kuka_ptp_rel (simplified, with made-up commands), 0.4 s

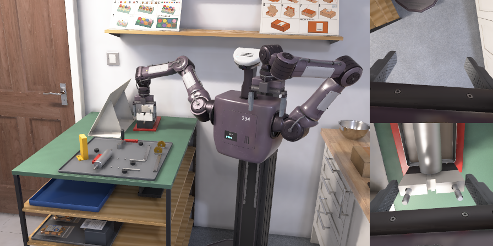R joints 41 139 -97 68 -62 48 -2, -96 -739 101, 0 0 -100, -51 86 0, 108. L joints 8 147 29 111 82 115 -62, 258 164 384, 0 0 -100, 0 100 0, 110. Torso joints 632. Base. Camera 1506 655 779, -78 -53 -33, -57 82 2

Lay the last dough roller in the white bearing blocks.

R: PTP_REL {A1 -2.13, A2 0.80, A3 1.21, A4 -0.35, A5 -0.99, A6 1.91, A7 -0.74}
